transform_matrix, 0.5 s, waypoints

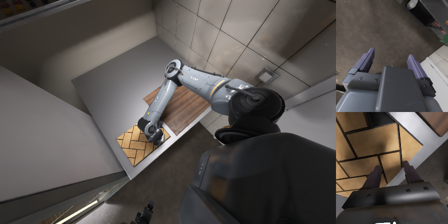R 301 -133 42, 0 0 -100, -94 -35 0, 63. L 170 250 37, 0 0 -100, 0 -100 0, 94. Base. Head -64 67. Camera 185 -52 841, 17 -35 -92, -90 -43 0
right matrix: 0.353 -0.936 0.000 0.301 -0.936 -0.353 0.001 -0.133 -0.001 -0.001 -1.000 0.042; gripper: 0.063
left matrix: 1.000 0.000 0.000 0.170 0.000 -1.000 0.000 0.250 0.000 0.000 -1.000 0.037; gripper: 0.094
base: 0.000 0.000 0.000
head: -1.121 1.170

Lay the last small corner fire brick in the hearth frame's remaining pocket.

right matrix: 0.220 -0.976 0.002 0.329 -0.976 -0.220 0.002 -0.190 -0.001 -0.002 -1.000 0.068
head: -1.120 1.170
